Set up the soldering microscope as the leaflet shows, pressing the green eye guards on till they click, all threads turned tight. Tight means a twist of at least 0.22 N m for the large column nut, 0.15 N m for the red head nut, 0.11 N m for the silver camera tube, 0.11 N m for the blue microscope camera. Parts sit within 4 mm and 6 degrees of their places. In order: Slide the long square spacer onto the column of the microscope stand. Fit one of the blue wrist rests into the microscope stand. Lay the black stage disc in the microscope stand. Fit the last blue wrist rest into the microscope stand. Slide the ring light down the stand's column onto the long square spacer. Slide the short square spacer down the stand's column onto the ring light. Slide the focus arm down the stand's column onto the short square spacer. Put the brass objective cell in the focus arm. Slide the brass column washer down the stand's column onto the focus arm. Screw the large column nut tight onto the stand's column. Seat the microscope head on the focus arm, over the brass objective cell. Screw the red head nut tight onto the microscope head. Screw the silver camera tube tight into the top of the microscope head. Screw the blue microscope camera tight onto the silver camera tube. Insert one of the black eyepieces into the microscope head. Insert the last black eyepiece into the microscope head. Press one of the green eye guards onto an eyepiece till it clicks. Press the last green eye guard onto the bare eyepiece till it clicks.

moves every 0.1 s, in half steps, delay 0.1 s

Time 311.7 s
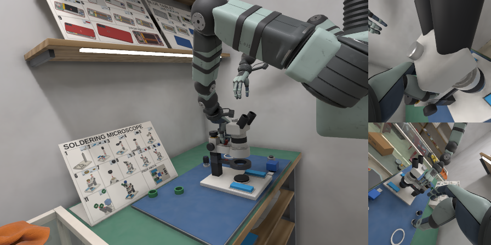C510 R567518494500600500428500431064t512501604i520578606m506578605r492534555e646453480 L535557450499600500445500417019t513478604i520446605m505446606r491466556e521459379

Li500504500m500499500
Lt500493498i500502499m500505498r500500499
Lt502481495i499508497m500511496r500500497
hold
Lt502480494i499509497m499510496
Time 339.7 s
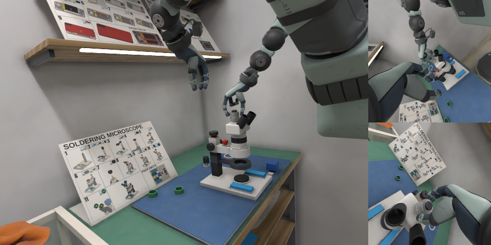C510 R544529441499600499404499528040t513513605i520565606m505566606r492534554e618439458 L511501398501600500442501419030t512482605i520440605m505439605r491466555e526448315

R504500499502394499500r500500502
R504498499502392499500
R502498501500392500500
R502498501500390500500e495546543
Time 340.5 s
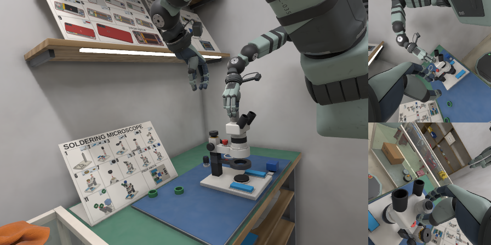C510 R544529442499600501476501403040t513513605i520565606m506566606r492534555e617454476 L511501398501600500442501419030t512482605i520440605m505439605r491466555e526448315

R503498497500406500500
R504498499499426498500
R506498498499458498500
R506498500500484500500
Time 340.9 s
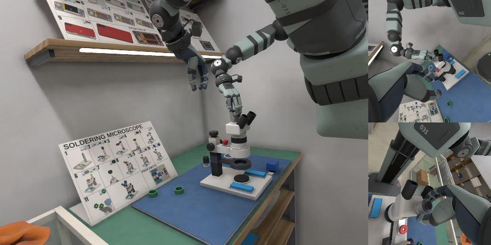C510 R544529442499600500521500402040t513513605i520565606m506566606r492534555e605453468 L510501398501600500442501419030t512482605i520440605m505439605r491466555e526448315

hold
R504500501
hold
hold
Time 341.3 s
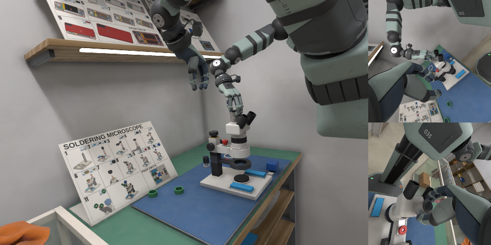C510 R544529442499600500521501402040t513513605i520565606m506566606r492534555e605453468 L511501398501600500442501419030t512482605i520440605m505439605r491466555e526448315

Rt500504500i499496500m500496500
Rt500506500i499494500m500494500
Ri500494500m500494500
Rt500505500i500494500m500494500
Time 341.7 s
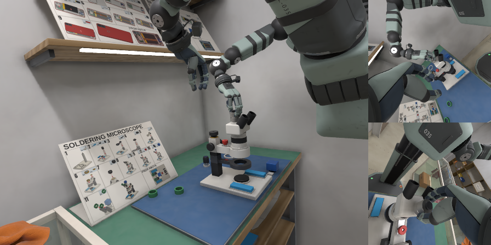C510 R544529442499600500521501402030t513517605i520560606m506560606r492534555e605453468 L511501398501600500442501419030t512482605i520440605m505439605r491466555e526448315

Rt500501500i500498500m500498500
Rt500507498i499496499m500496498
Rt501514496i499493498m500494497r500500498
Rt502519495i499491498m499492497
R502498501500512500500r500500497
R504498499500532500500i499490497m500491497
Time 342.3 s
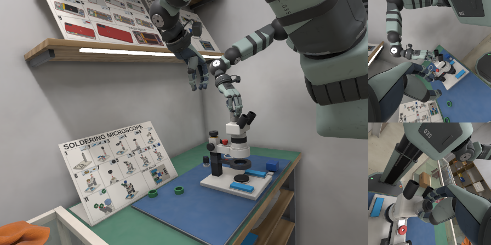C510 R544530442499600500518501402027t513519604i520559606m505559605r492534553e605453469 L510501398501600500442501419030t512482605i520440605m505439605r491466555e526448315

R504498499501558502500t501517496m500491497r500500498
R504498499501586502500r500500498e566510549
R504498501499602502500
R504498501498606501500i499491498r500500498
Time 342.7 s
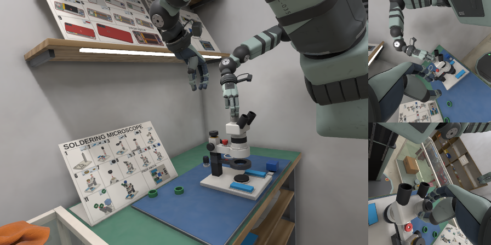C510 R544529442499600501461500408027t512519604i520558605m505559605r492534550e619455478 L511501398501600500442501419030t512482605i520440605m505439605r491466555e526448315

R502498499498606501500
R502498499500608500500t503517495r500501498
R502498499500608500500
R502500499501608502500e488458455
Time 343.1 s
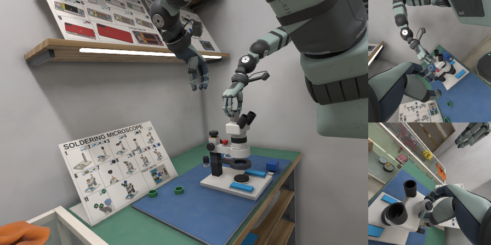C510 R544529442500600500404500473027t512519604i521559605m505559605r492535548e627450476 L511501398501600500442501419030t512482605i520440605m505439605r491466555e526448315

R502498499501606502500
R502498499500604500500t503517496r500501499
R502498499498604501500
R502498499499606502500
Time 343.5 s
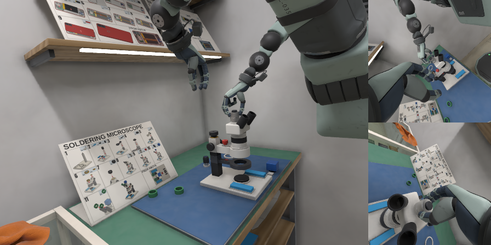C510 R544529442499600499412500548027t513519604i521559605m505559605r492536547e617439457 L510501398501600500442501419030t512482605i520440605m505439605r491466555e526448315

R502498499501608502500e424484383
R502498499501608502500
R502498499499604502500
R502498499499594502500
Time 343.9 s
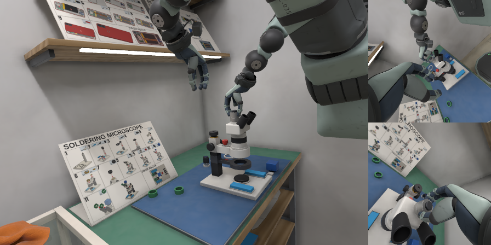C510 R544530441499600500471500596027t512519604i521558605m505559605r492536547e602438435 L510501398501600500442501419030t512482605i520440605m505439605r491466555e526448315

R502498499498574501500
R504498499498540501500
hold
hold
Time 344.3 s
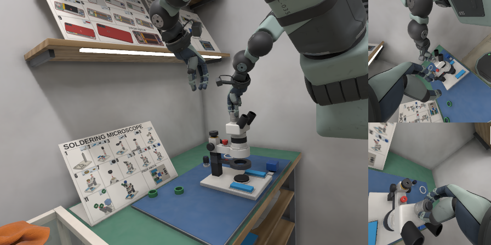C510 R544530441499600499496500600027t512519604i521558605m505559605r492536547e596441429 L510501398501600500442501419030t512482605i520440605m505439605r491466555e526448315

hold
R502498499
Rt503515496i498492498m500493498
R502498499500498500500t501506499i499497499m500497499
R502498499500496500500t500499500i501500500m500501500
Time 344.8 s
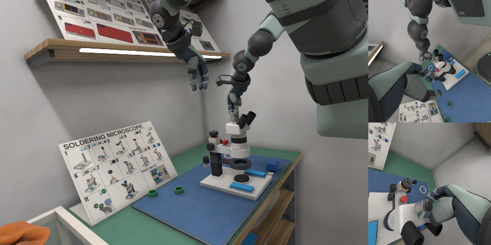C510 R544530441499600499495501600027t512519604i520559605m505559605r492536547e596441429 L511501398501600500442501419030t512482605i520440605m505439605r491466555e526448315

R502498499500492500500i501500500
R504498499500486500500t500499500i500501500
R504498501500468500500m500501500
R504500501500448500500t500498500i500502500m500502500
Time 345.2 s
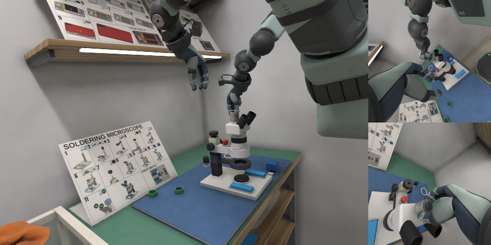C510 R544530441499600499482500598031t512517605i521561606m505561606r492536547e599440431 L510501398501600500442501419030t512482605i520440605m505439605r491466555e526448315

R504500501500424500500t500495500i500505500m500505500r500499502
R504498501500404500500m500504500r500499504e556486581
R504498501500394500500t500498500i499503500r500499504
R504500501500392500500r500499505
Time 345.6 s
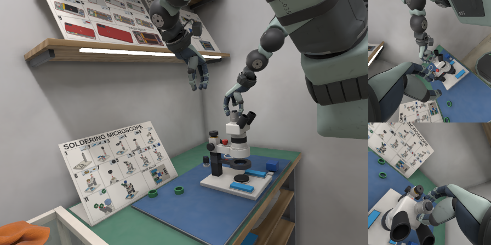C510 R544529441499600499425500566040t512513605i521565606m505566606r492535551e610437447 L511501398501600500442501419030t512482605i520440605m505439605r491466555e526448315

R504500501502392499500r500499504
R504500501502394499500
R502500499502394499500r500500502
R502498499500394500500
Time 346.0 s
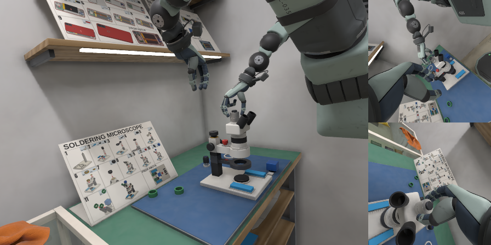C510 R544529442499600500401499484039t512513605i520565606m505566606r492534555e624446471 L511501398501600500442501419030t512482605i520440605m505439605r491466555e526448315

R502498499500392500500
R502498499502390499500
R502500499502390499500e465530515
R502500499502390499500
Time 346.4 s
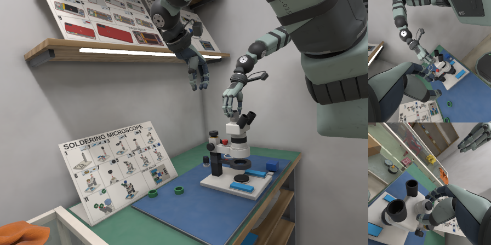C510 R544529442499600500443500418039t512513605i520565606m505566606r492534555e623454479 L511501398501600500442501419030t512482605i520440605m505439605r491466555e526448315

R502500499500390500500
R503498497500392500500
R503498497502406499500
R504498499502426499500
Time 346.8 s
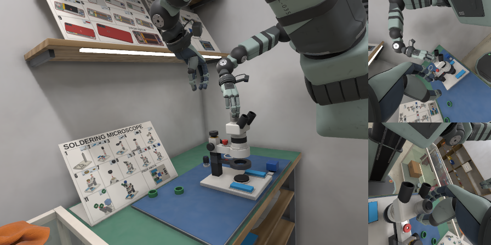C510 R544530442498600501514501401039t512513605i520565606m505566606r492534555e608454471 L510501398501600500442501419030t512482605i520440605m505439605r491466555e526448315

R506498498500454500500
R506498500500482500500
hold
R504500501
